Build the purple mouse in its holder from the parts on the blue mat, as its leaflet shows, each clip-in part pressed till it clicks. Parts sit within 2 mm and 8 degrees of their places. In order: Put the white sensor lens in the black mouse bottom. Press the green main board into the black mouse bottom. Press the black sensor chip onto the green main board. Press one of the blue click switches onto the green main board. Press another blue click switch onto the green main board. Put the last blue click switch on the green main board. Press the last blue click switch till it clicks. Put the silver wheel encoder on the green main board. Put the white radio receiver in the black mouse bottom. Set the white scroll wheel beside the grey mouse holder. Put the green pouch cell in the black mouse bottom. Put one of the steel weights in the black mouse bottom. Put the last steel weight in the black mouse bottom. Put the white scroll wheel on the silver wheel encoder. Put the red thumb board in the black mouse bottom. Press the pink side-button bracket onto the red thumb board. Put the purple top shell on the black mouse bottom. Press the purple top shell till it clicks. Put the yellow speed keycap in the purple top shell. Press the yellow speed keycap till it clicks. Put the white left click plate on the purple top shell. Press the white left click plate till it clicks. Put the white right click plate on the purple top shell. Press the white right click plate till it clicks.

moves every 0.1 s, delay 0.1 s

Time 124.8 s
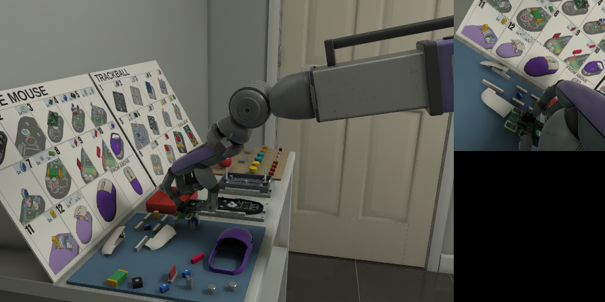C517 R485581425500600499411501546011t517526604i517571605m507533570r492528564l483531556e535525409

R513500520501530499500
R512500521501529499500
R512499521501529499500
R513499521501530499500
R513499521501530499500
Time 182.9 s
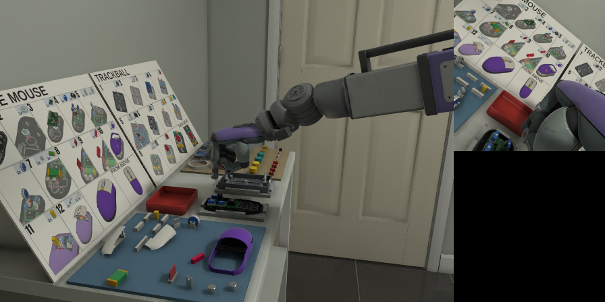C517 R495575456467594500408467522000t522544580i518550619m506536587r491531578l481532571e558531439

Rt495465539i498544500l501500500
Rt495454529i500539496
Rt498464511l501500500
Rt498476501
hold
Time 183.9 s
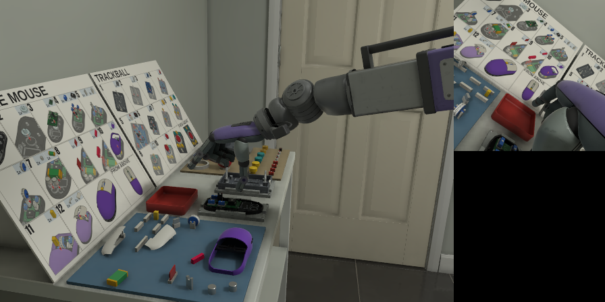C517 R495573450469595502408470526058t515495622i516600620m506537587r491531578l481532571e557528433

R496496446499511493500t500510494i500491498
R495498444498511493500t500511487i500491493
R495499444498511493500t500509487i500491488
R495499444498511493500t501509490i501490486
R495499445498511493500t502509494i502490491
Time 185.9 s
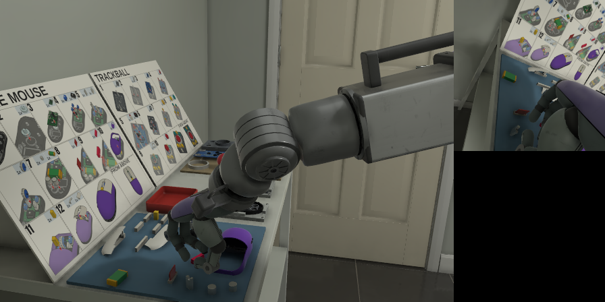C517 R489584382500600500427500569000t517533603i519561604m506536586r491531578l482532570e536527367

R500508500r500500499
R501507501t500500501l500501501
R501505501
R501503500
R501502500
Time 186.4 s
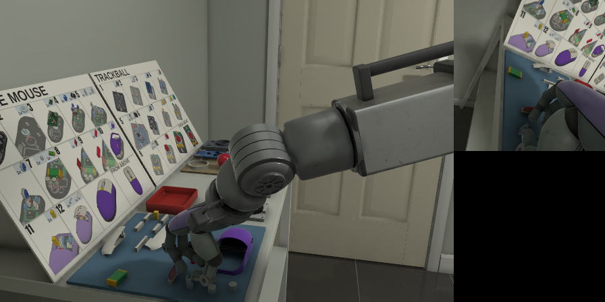C517 R488588381500600499428501569000t517534604i519561604m506536587r491531578l481532570e535531367

Rl501500500
hold
hold
Rt500504500i500497500
Rt500505500i500496500
Ri500496500
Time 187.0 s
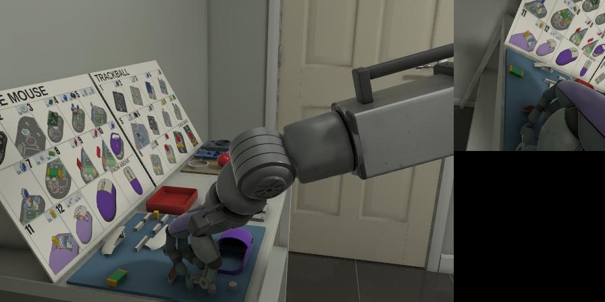C517 R488589381500600499428501569000t517536604i519560604m506536587r491531578l482532570e535532366

hold
Rt500500498i500498498m500500499l501500500
Rt501502497i501496497m500498496r500499496l501499497
Ri501497498l502499496
Rt501504498i501496498m500498496r500499496
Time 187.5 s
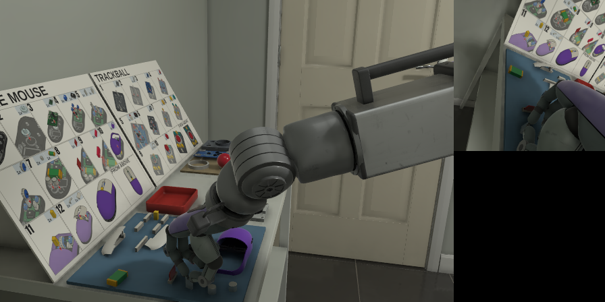C517 R488589381500600499428501569000t518537603i519557603m506535585r491531576l482532568e535532366

R501497501m500498496r500499496l502500496
R500493501m500498496r500499496l501499496
R501486501500499500500t500505498i501495498m500499496r500499496l501499496
R501480501500498500500m500499496r500499496l501500496
R502476510500496500500m500499496r500499496l501500497
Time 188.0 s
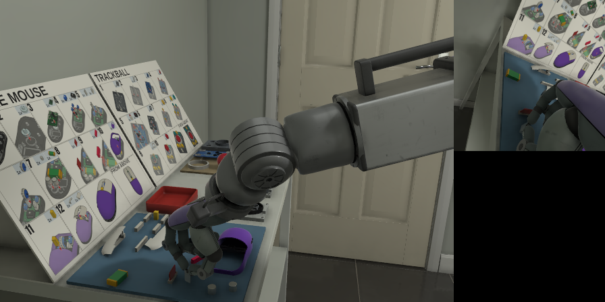C517 R488585381500600499427501569000t518538604i520556603m507532579r492529571l483530562e535529367

R504473524499493501500t500505497m500499496r500499496l501500497
R506477538499491501500m500499496r500500496l500500498
R507488547499491501500
R507497551499491500500m500500497r500500497l500501499
R508500554499491500500
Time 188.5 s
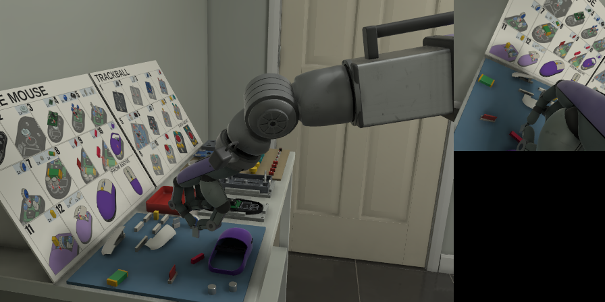C517 R490576398500600498419501558000t518537604i520556604m507531573r492529566l483530558e539520381

R508499553499491501500m500501498r500500497
R508499553499491501500
R508499553500491500500
R508499552500491500500
R508500552499491500500
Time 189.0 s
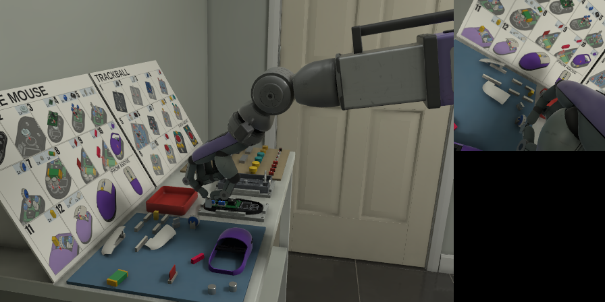C517 R494576426500600496410502544000t518538604i520556604m507532571r492529564l483531556e543520408

R508500552499491501500
R507504547500492501500
R506510538500493500500
R504515524500495500500
R503517512500497500500
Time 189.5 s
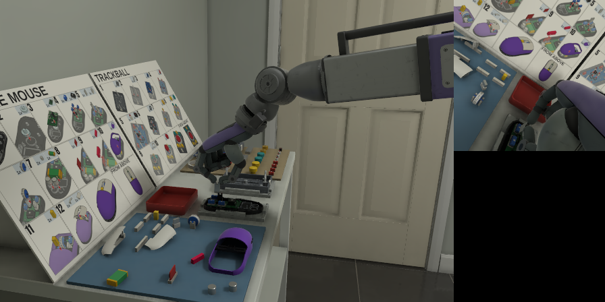C517 R497579449500600494405502530000t518538604i520556604m507532571r492529564l483531556e545523434

R502512503
R501505500
hold
hold
hold
R501499500500501499500
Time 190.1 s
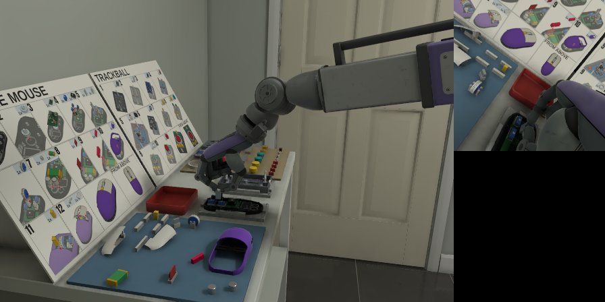C517 R497583451501600494404502528000t518538604i520556604m507532571r492529564l483531556e546527437

R501500499501502499500
R501500499502503498500
R501500499502503498500
R501501500
R501502500
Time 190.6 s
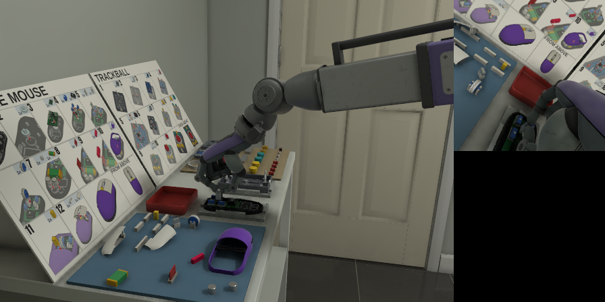C517 R497584451503600497405504532000t518538604i520556604m507532571r492529564l483531556e544527435

R501502500
R501502500
hold
R501501500
R501501500
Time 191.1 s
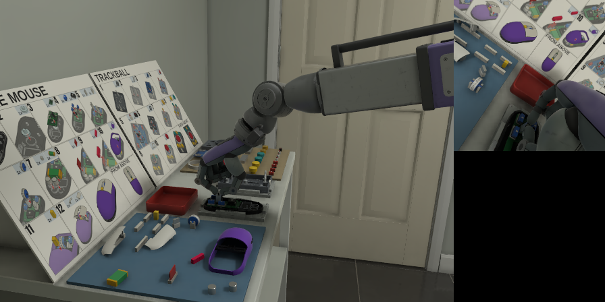C517 R497585451503600497405504532000t518538604i520556604m507532571r492529564l483531556e544528435

R501501500
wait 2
R501501500
R501503500
R501506500
R501508500
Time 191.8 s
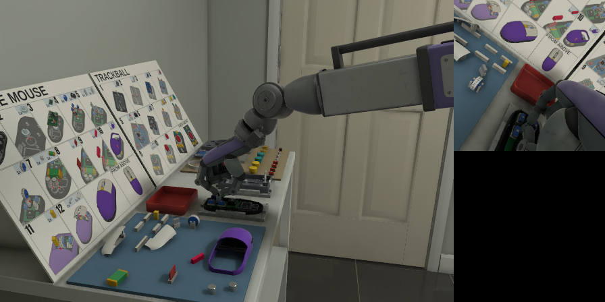C517 R497586451503600497405504532000t518538604i520556603m507532571r492529564l483531556e544529435

R501510500
R500500501500500500500
hold
R500500500
hold
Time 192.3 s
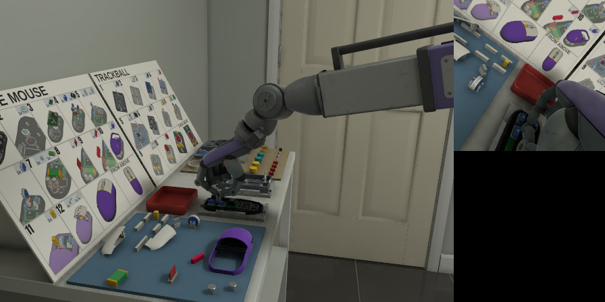C517 R497586451503600497405504532000t518538604i520556603m507532571r492529564l483531556e545529435

hold
hold
Rm500500499
R501501500t500502499i500498499r500500499
Rt500499500i500501500m500500501r500501500
Rm500500501r499500500
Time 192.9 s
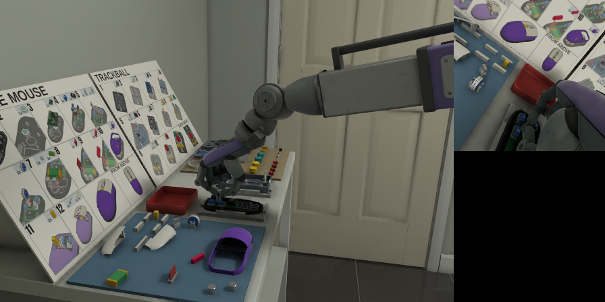C517 R497586451502600497405503532000t518538604i520557603m507532570r492529564l483531556e545529435

Rr500500499
Rt500498500i500502501r500500499
Rt500497500i500503501
Rt500496500i499505502
Rt500498500i499505502
Rm500500501r500500501l500500501
Rm500501508r500500505l500500502
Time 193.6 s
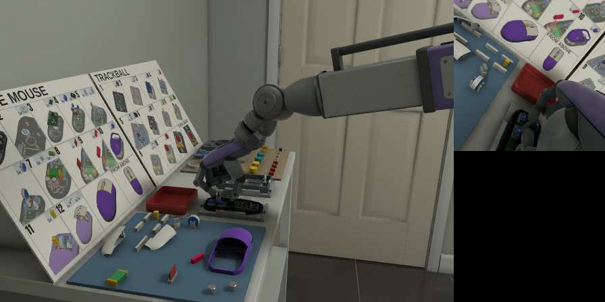C517 R497587451503600497405504532000t518533603i519561604m507532571r492529565l483531557e545529435

R498492498500496500500i499500500m500502509r500499506l500500505
R495483495500490500500m500503509r499502508l500501508
R490482489501483501500m500503508r499502508
R485489484501477501500m500501503r499502506l499501507
R481495481500475501500m500501503l500501506
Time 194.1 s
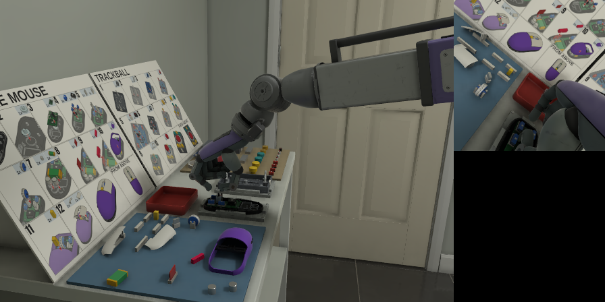C517 R495582448503600498402503519001t518533604i518562605m507535582r491530574l483532564e543525435

R480498481500474501500m500501503
R480499481500474502500r500501501l500500502
R481500481500474502500
R481502481499474501500l500500501
R481503481499474501500
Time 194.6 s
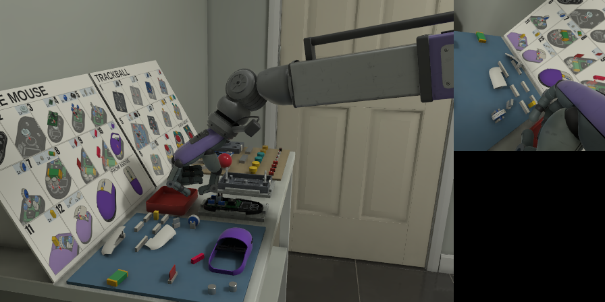C517 R484581438501600500404501473001t518533604i518562605m507536586r491531579l482532570e531525437

R484504484499478501500
R488505487499482501500
R493504492499489501500
hold
hold
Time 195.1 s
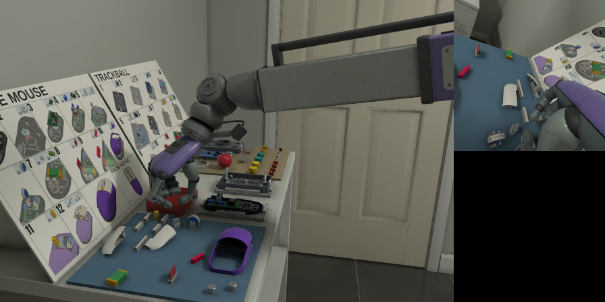C517 R476583431500600500419500441001t518533604i518562605m507536586r491532579l482532570e518528439

R502499500500500500500
hold
R502502499
R503506497500501500500
R503509497
R502509499
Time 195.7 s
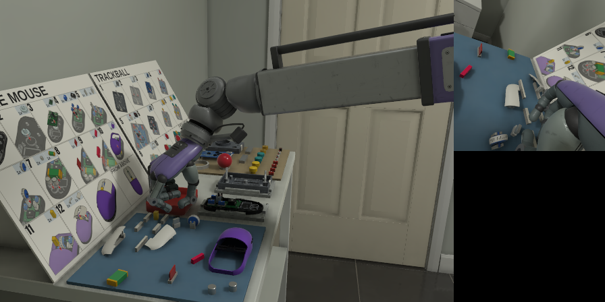C517 R476585429500600500420500440001t518533604i518562605m507536586r491532579l482532570e519529438

R501507500
R501505500
R501504500
R502503501
hold
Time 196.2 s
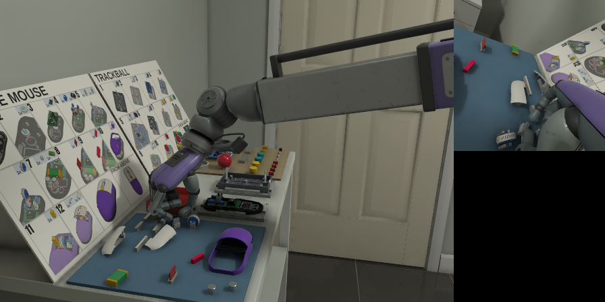C517 R477589429500600500420500441001t518533604i518562605m507536586r491532579l482532570e519533438

R501499500
hold
hold
hold
R501497501
hold
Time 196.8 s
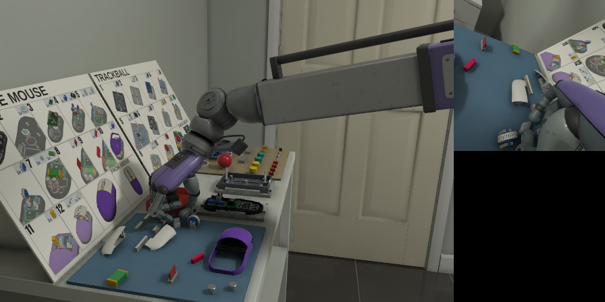C517 R477589429500600500420500441001t518533604i518562605m507536586r491532579l482532570e519533438

hold
hold
Rt500503500i501497499
Rt500505501i501495499
hold
Rt500503500i500496499
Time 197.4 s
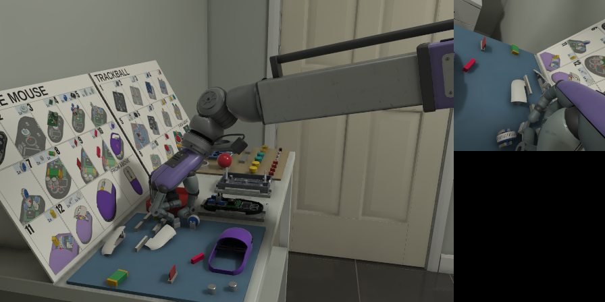C517 R477589429500600500420500441000t518536604i519559604m507536586r491532579l482532570e519533438

Rt500498499i500499499
Rt500500498i500498499m500500498r500499497l501500499
Rt500503498i501496498m500498496r500499496l501499496
Rt500504498i501496498m500498496r500499496l501499496
Ri501495498m500498496r500499496l501499496
Rt501504498m500498496r500499496l501500496
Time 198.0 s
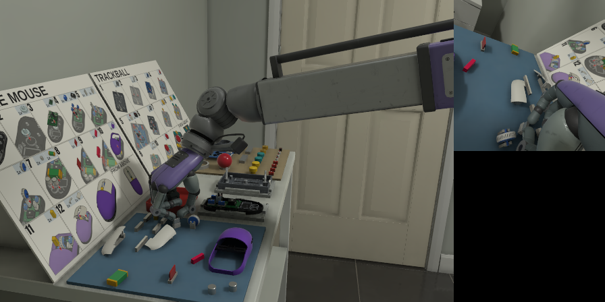C517 R477589429500600500420500441000t518537604i519557603m507535583r491531576l483531566e519533438

Rm500499496r500499496l501500496
Rm500499496r500499496l501500496
R501498500t500504497m500499496r500499496l501500496
R501494500m500499496r500499496
R501487500i501495497m500499496r500499496l500500497
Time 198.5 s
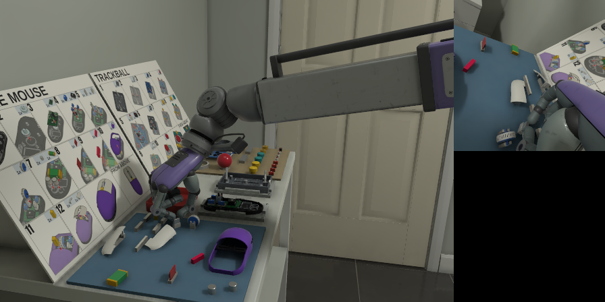C517 R477589429500600500420500441000t518537604i519557604m507533577r491529570l484531560e519533438

R502479500m500499496r500500496
R502470500500503500500
R501460500500509500500m500501498r500500497
R501454500500514500500
R502452501499516500500t500504498m500501498r500500497
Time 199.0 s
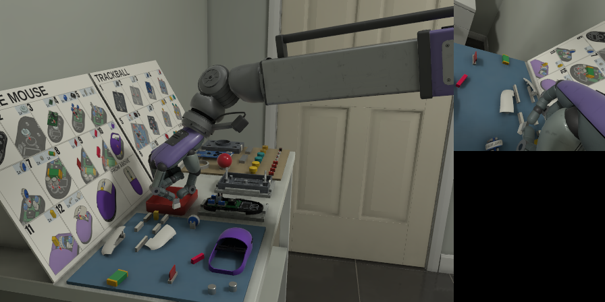C517 R477576429500600500416500445000t518537604i520557604m507532572r492529566l483531556e520522437

R508456508499517499500
R517464518499518499500
R525477527499517500500
R531489532499517500500
R533496535499518499500
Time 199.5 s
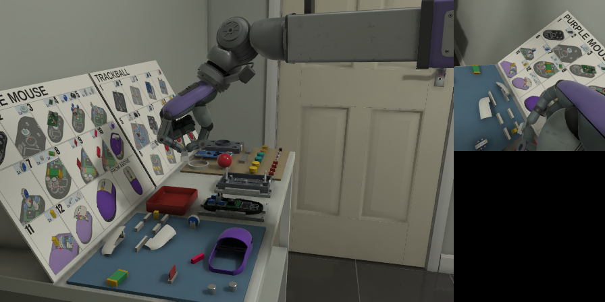C517 R483557436501600498404500473000t518537604i520557604m507533570r492528564l483531556e530505436

R533500536500517499500
R530507533500517499500
R526519528499517500500
R519531520499517500500
R510541510499517499500
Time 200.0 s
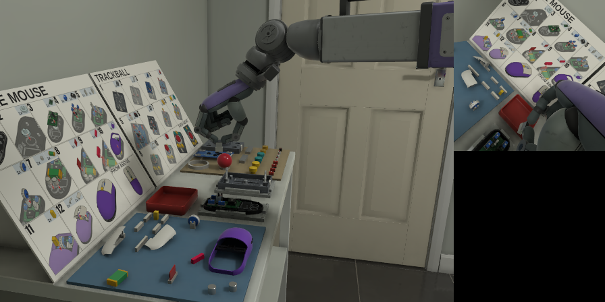C517 R498560453501600495400501505000t518537604i520557604m507533570r492528564l483531556e547508444

R504543503500515499500
R501539500501510500500
R500531499501505500500
R500523499500502500500
R501514499
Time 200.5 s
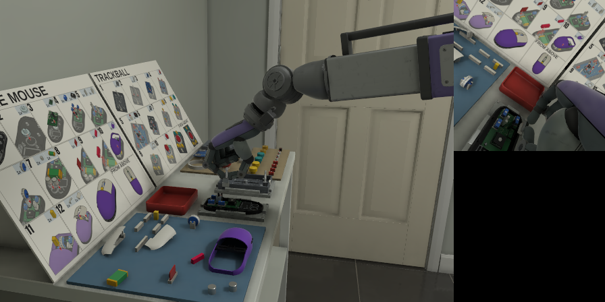C517 R501580456500600494404502527000t518537604i520557604m507533570r492528564l483531556e549524441

R501506500
hold
hold
hold
R501499499502500500500
R501500499504500500500
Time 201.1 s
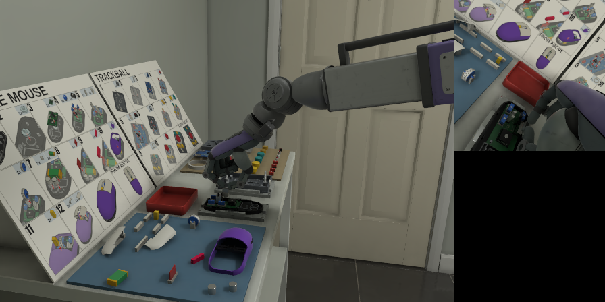C517 R501584456500600494404502528000t518537604i520557604m507533570r492528564l483531556e549528441

R500500499504501500500
R500500499504501500500
R501501499
R501502500
hold
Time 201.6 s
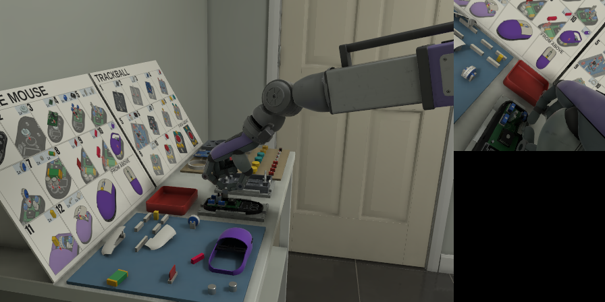C517 R500585455500600500404500529000t518537604i520557604m507533570r492528564l483531556e549528438

R501501500
R501501500
R501501500
R501501500
R501501500
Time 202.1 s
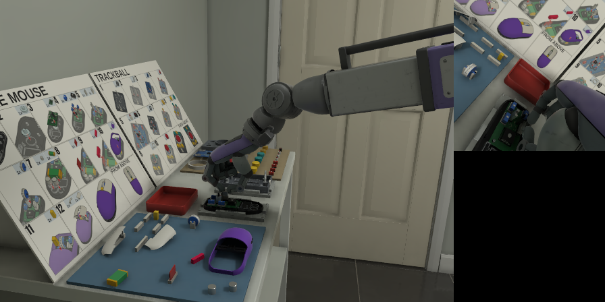C517 R500586455500600500404500529000t518537604i520557604m507533570r492528564l483531556e549529438

R501501500
hold
hold
Rt500502499i500497499r500500499
Rt500500501i500500501r500500501l499500500
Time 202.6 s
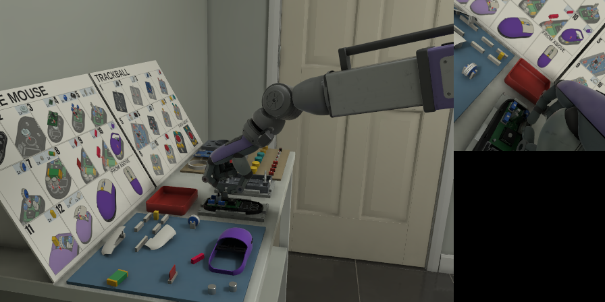C517 R500586455500600500404500529000t518537604i520557604m507533570r492528564l483531556e549530438

R501500500t500499500i500501500r499500500l500500499
Rr500500499l501500500
Rt500498499i500502500r500500499l501500500
Rt500498500i500502501
Ri500503501
hold
R500494498
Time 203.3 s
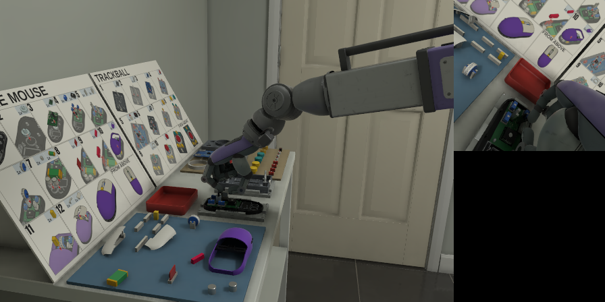C517 R500586455500600500404500529000t518535604i520560604m507533570r492528565l483531555e549530438

R498484495i499501500m500500505r500500503l499500504
R493480486m500501510r500500505l499500505
R486484474500501500500m500502511r500502509l499501507
R481493466m499502509l500501510
R479498462500501501500m499502507r500502507l500501509
